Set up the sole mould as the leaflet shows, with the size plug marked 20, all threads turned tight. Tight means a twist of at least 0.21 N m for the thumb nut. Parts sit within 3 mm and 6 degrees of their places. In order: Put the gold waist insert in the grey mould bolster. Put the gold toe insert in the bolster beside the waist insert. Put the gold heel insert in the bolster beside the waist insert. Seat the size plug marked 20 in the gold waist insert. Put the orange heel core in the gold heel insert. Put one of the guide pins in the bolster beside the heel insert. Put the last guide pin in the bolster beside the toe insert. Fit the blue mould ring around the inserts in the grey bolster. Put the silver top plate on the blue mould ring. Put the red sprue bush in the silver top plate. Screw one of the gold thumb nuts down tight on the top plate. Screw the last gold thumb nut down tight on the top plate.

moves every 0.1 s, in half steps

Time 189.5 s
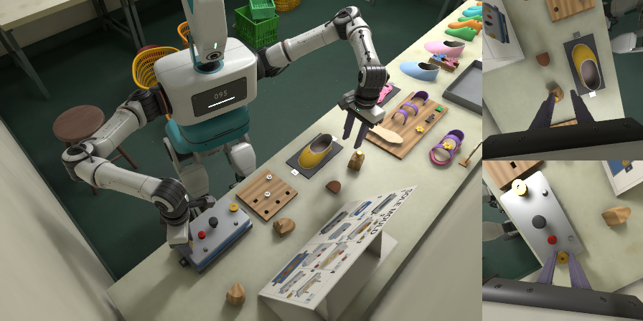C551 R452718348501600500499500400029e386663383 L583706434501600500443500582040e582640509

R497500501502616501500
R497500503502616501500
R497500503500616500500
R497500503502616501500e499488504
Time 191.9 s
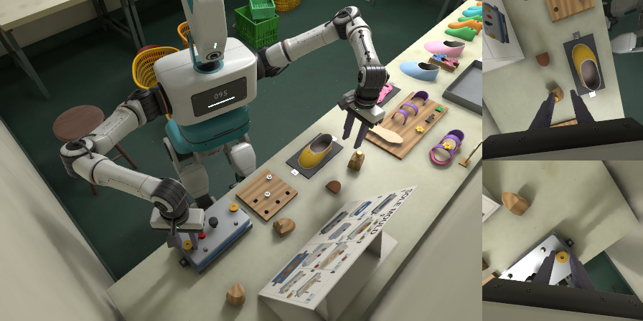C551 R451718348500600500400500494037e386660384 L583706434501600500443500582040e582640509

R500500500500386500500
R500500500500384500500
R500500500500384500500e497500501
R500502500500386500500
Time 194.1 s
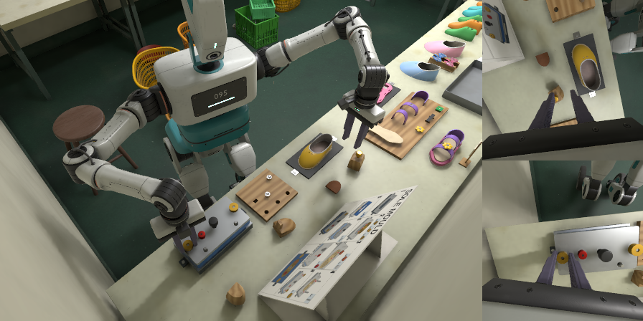C551 R452718348500600500587500549028e386665382 L583705434501600500443500582040e582640509

R500500500500548500500
R500500500500598500500
R500500500500614500500
R500500500500614500500e499492502
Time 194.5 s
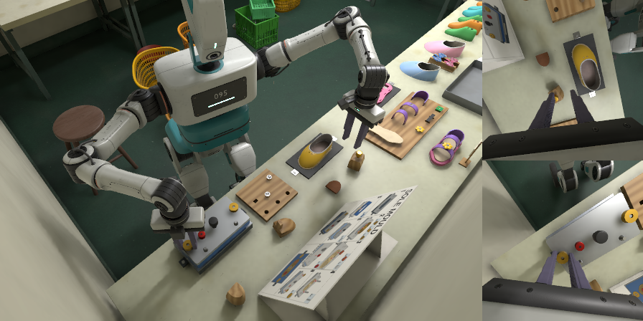C551 R452718348500600500600500494028e386665382 L583705434501600500443500582040e582640509

R498500499500616500500
R498500499500616500500
R498500499500616500500
R498500499500616500500e497490503
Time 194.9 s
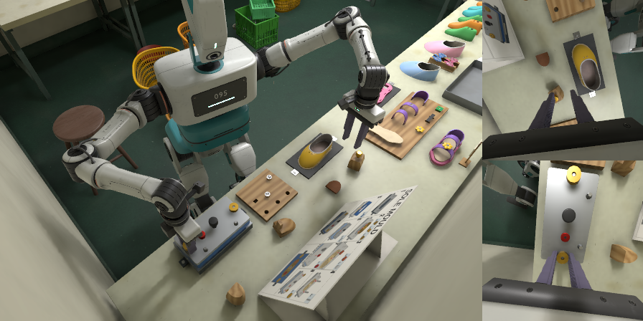C551 R452718348500600500560500420028e386663383 L583705434501600500443500582040e582640509

R497500501500616500500
R497500501500616500500
R497500501500616500500
R499500502500616500500
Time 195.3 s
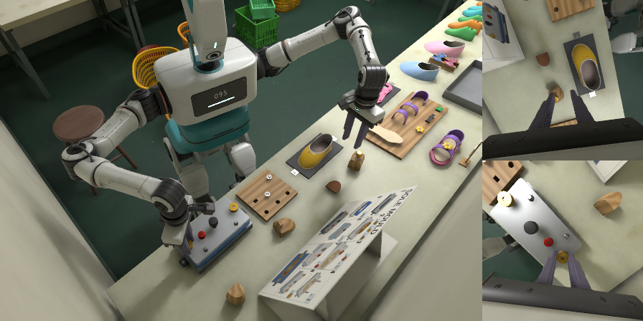C551 R452718348500600500477500403027e386662383 L583705434501600500443500582040e582639509

R499500502500616500500e499488504
R499500502500614500500
R499500502500614500500
R499500502500616500500
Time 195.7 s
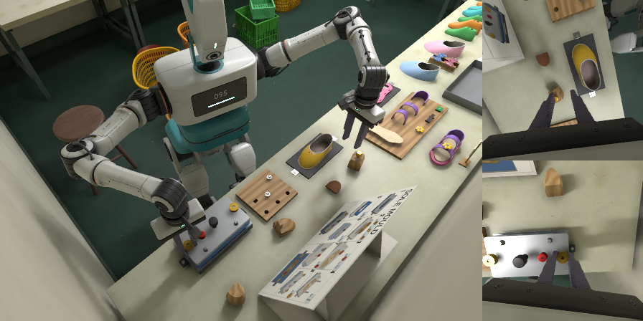C551 R452718348500600500411500455027e386660383 L583705434501600500443500582040e582640509

R499500502500616500500
R499500502500616500500
R499500502500616500500e499490504
R499500502500616500500
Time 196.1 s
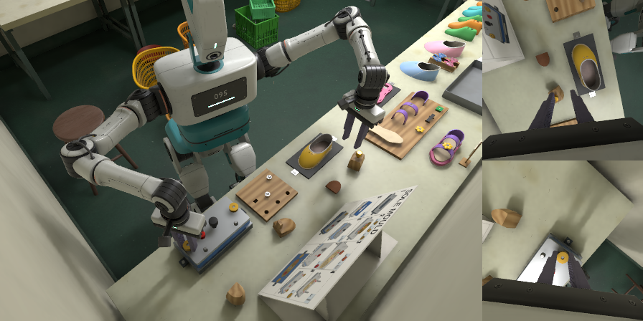C551 R452718348500600500408500540027e386659384 L583705434501600500443500582040e582640509

R499500502500616500500
R499500502500614500500
R499500502500614500500
R499500502500608500510e499488504
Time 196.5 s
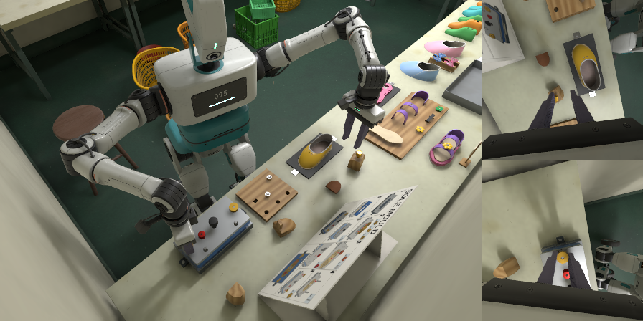C551 R452718348500600500471500596027e386658384 L583705434501600500443500582040e582640509

R499500502500570500500
R499500502500518500500
R499500502500456500500
R499500502500408500500
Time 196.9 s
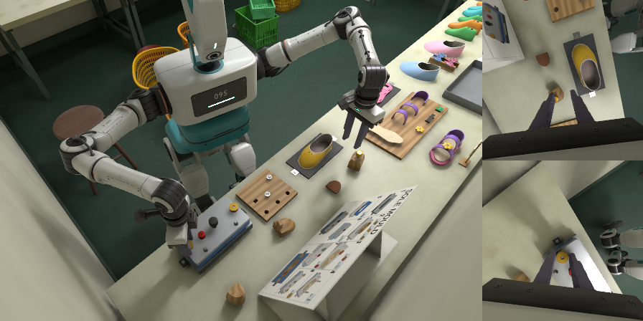C551 R452718348500600500487500599037e386657384 L583705434501600500443500582040e582640509

R500500500500388500500
R500500500500386500500
R500500500500386500500e497500501
R498500499500386500500
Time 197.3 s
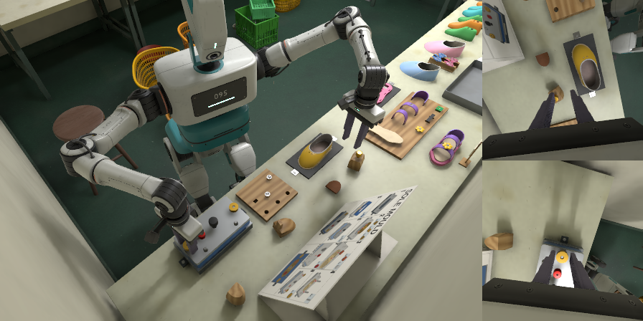C551 R452719348500600500423499564037e386658384 L583705434501600500443500582040e582640509

R500498500500386500500
R500502500500386500500
R501500498501384498500
R500500500501384498500
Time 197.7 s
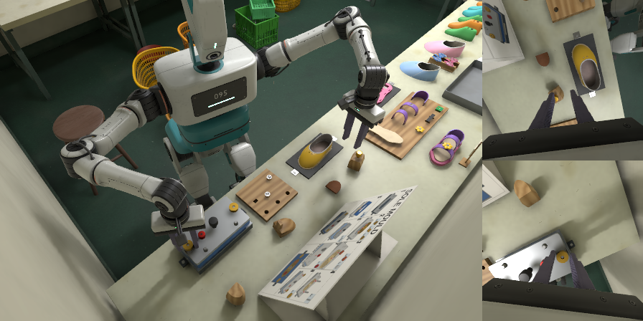C551 R452718348500600500404500473037e386660383 L583705434501600500443500582040e582640509

R500500500500386500500
R500500500500386500500e500500500
R500500500500386500500
R500500500500386500500
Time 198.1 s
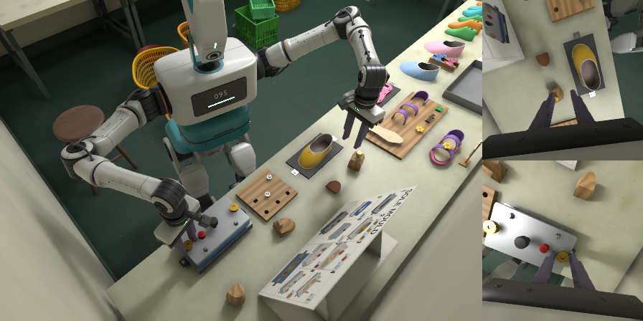C551 R451718348500600500449500414037e386661383 L583705434501600500443500582040e582639509

R500502500500384500500
R502500501500384500500
R500500500500386500500
R500500500500386500500e500500500
